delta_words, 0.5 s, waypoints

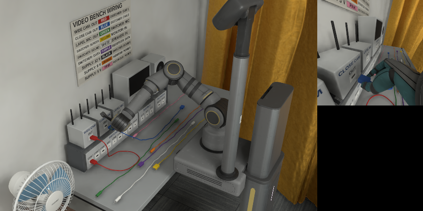R -210 1005 1456, -55 76 35, 53 0 85, 7, tips 15 26 104, 13 53 106, 6 38 53. Base. Camera 1174, 0 52 85, 100 0 0

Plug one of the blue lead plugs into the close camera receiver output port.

R left 10 down 1 away 5 ccw 1 close 7t499511497i502488497 B500500500
